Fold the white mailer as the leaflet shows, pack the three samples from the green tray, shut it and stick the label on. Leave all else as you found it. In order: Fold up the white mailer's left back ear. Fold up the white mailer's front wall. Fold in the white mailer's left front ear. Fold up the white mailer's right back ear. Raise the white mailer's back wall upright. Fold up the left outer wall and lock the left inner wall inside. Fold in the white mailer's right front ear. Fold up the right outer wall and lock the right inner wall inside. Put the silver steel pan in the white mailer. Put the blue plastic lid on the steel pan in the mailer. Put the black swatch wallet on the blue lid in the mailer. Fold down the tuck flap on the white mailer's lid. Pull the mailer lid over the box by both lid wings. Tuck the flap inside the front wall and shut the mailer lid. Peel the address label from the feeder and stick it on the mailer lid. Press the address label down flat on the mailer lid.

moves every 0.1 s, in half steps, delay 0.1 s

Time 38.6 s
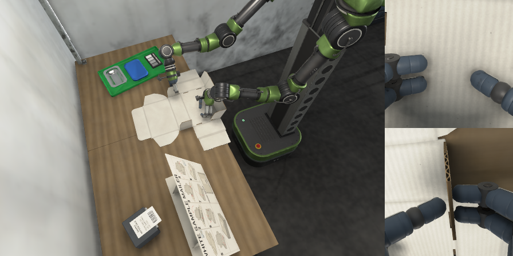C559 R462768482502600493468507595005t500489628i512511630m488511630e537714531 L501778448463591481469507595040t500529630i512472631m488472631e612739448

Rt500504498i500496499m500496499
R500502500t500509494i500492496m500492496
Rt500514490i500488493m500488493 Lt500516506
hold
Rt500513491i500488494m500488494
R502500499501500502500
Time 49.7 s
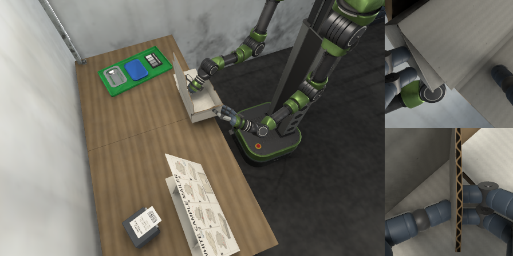C559 R479775480449585517534502594000t500496623i512512629m488510628e581740539 L525756435425497566449439439081t500554645i512453647m488459647e645743454

L507504512485504498500t500494501i500501500m500496500
L516506507483502496500t500497501i500497500m500492500
L518506503479498497500t500499501i500496500m500490500
L515508490466498502500i500496500
L514510477450500508500t500500501i500498500m500497500
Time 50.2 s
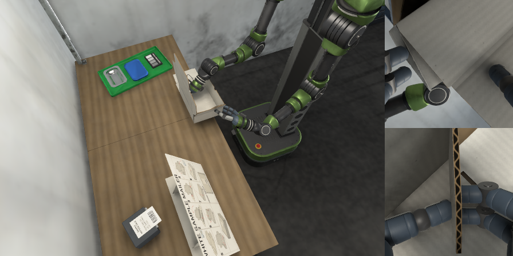C559 R480776480450585517534501594000t500496622i512511629m488510628e581740539 L528758435423503564449437442083t500551645i512450647m488451647e647742456

L508512460430504513500
R500532500 L504514450416506517500t500499500
L501512445408506520500t500501500i500502500m500501500
L502512442405506522500t500502500i500501500
L501514438406506524500t500502500i500502500m500502500
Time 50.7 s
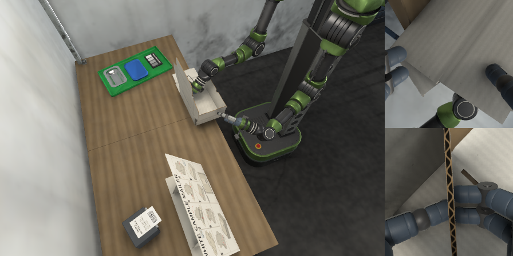C559 R480778480450585517534501594000t500496623i512511629m488510629e581740539 L530761427422525558455413478082t500549646i512450647m488450647e644743456

L501516433408506527500i500501500m500500499
L500516432410508530500t500495500i500504500m500503500
L500516436418508530500t500488499i500509500m500508500
L500510455441508523500t500482498i500513500m500513500
L500506474466506514500t500504500i500499500m500499500
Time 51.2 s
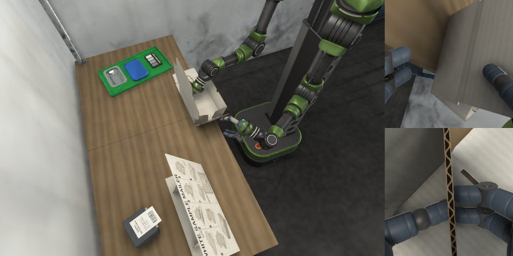C559 R480778480450585517534501594000t500496623i512511629m488510629e581740539 L531764414418540540473410535070t500542646i512456647m488455646e638743450

hold
hold
Lt500507500
hold
hold
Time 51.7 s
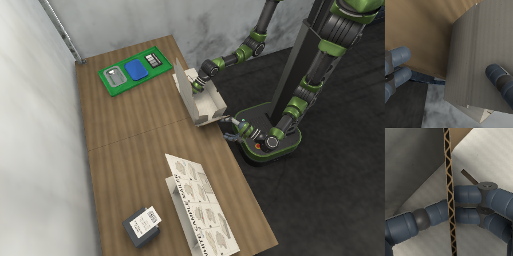C559 R480778480450585517534501594000t500496623i512511629m488510629e581740539 L531764411417541538478413544079t500549646i512453647m488453646e636743448

Lt500502499
hold
L497500502
hold
Lt500500501
L498500501t500499500
hold
Lt500499500
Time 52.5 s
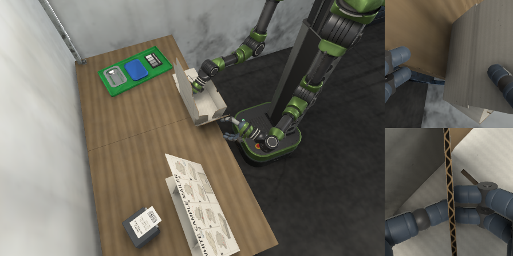C559 R480778480450585517534501594000t500496623i512511629m488510629e581740539 L531764411417541538478413544080t500550645i512453647m488453646e636743448

hold
R498520501500500493500
R496512500505500482500
R496506500508500479500 L502500515513496494500i500499500m500499500
R494498499 L509496541535490485500
R498496501 L515490566559484477500t500502500i500498500
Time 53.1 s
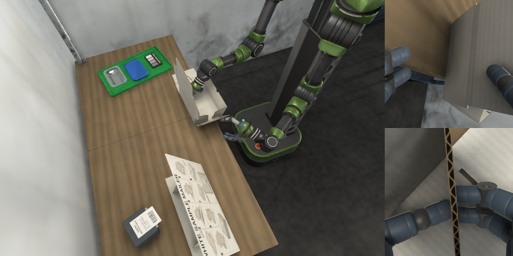C559 R480778479455587520534497594000t500496623i512510629m488510629e579739537 L531764412417541538477413543079t500549645i512453647m488452646e636743448

R501496502501498494500 L521486582571482474500m500499500
Rt500510494i500487493m500486492 L519484583578484474500t500503500i500498500m500498500
R502500503499500498500 L510486576582488479500t500503500i500498500
L502488567584492483500t500504500i500497500m500497500
L496488561586496486500i500498500m500498500
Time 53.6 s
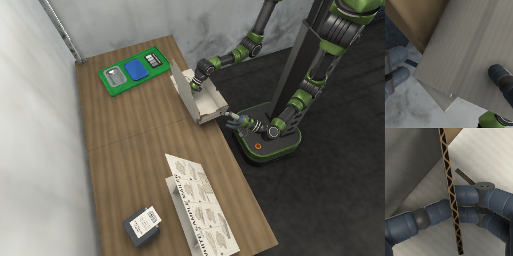C559 R479777479459589521534493594000t500496624i512509630m488510630e577738536 L533762426419535547460408498083t500551645i512451647m488451647e647742459

L495486560587496488500t500504500i500498500m500498500
L492482559587496488500
L491482550572498490500t500498500i500502500m500502500
L486484535548504494500t500490500i500506500m500507500
L483490522525506498500t500486500i500510500m500510500
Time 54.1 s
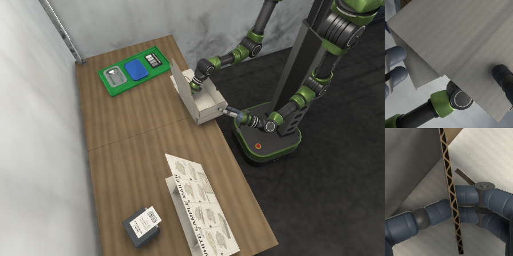C559 R479777479459589521534494594000t500496624i512509630m488510630e577738536 L532758438419510558453429448089t500555646i512449647m488449647e654741461

L478490514514508503500t500492500i500506500m500505500
R504506500 L474492511508508505500t500494500i500507500m500505500
L474492507506506506500t500495499i500507500m500505499
L477492505504504507500t500495500
Li500506500
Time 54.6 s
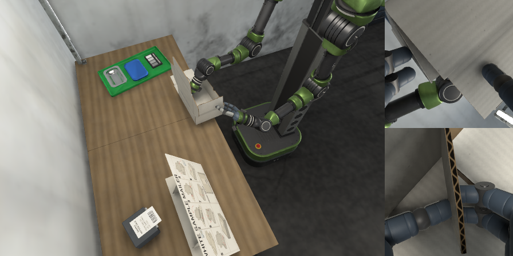C559 R479777479459589521534494594000t500496624i512509630m488509630e577738536 L528757441422502563451436441069t500543645i512455646m488458646e652742458

Lt500497500i500505499m500502499
hold
L501498502500500500500t500499500i500503499m500500499
Lt500501500i500502500
Li500501500m500498500
Lt500502500m500498500
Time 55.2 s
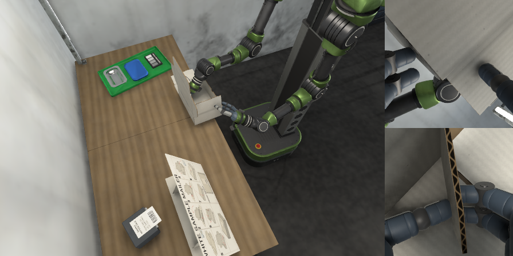C559 R479777479459589521534494594000t500496624i512509630m488509630e577738536 L526756441423500563451436440063t500541645i512459645m488461645e650742457

R504508502496500505500 Lt500502500i500500499m500498500
R507514503493498516500 Lt500502500
R507520503491498520500 Lm500498500
R508524505493498516500 Lt500501500
R508526505 Li500500501
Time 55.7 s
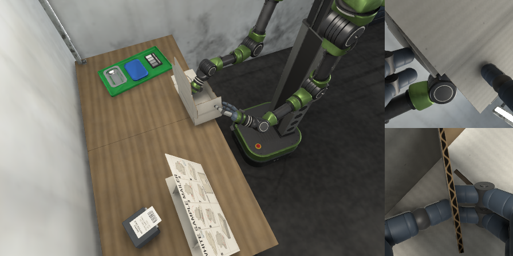C559 R479777479452586518534499594000t500496624i512509630m488510630e579739538 L527756441423500563451436440068t500543645i512458644m488459645e650742457

R506526506i500488493m500485490
Ri500487492m500486492 L497500502
Lt500501500i500501500
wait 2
L493498507485506491500
L488496510470512483500t500498496m500501497
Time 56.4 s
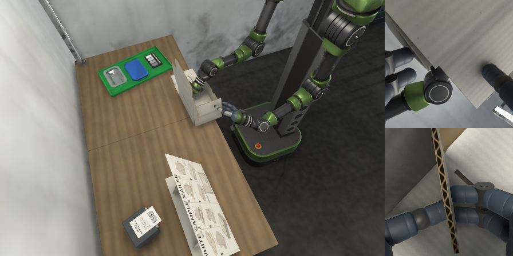C559 R479778479450585517533501594000t500495624i512508630m488510630e581740539 L527756441423500563451436440069t500544645i512457645m488459645e650742457

L482496513459516476500t500494500i500505500m500504500
L483500518457516473500t500495500m500503500
L483506522456516471500t500496500i500506498m500503499
L483510525456516471500m500502499
L482516528454516468500t500498499
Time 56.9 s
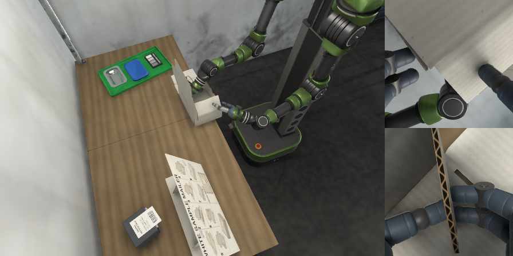C559 R479778479450585517533501594000t500495624i512508630m488510630e581740539 L525756443430525567437433460062t500539644i512459645m488462644e648742456

L484522527452516464500i500501500
L487526525448516459500
L490528518444516455500
L495530510437518452500i500502499m500501499
L498528504435518453500
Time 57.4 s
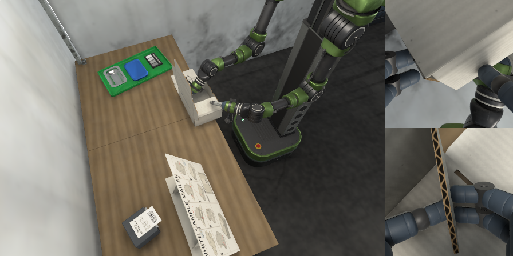C559 R479778479450585517533501594000t500495624i512508630m488510630e581740539 L522761448448561560419442490060t500539643i512461643m488463643e644743452

L502518496446516463500
L505508492461512472500t500498499
L508500490476510480500
L508496490482510483500t500497499
L508492490486510485500
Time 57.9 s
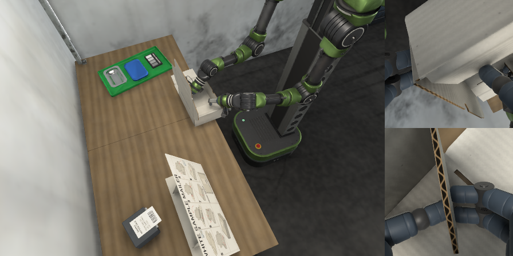C559 R479778479450585517533501594000t500495624i512508629m488510629e581740539 L523765448472588539408464514059t500540642i512463642m488464642e635743449

L508490490487510487500
L508490490485510488500t500499500i500499500m500498500
L505490490480512491500t500502501i500497502m500496502
L500494488469518503500t500504501i500495502m500494502
L493500485456524516500t500504502m500495503
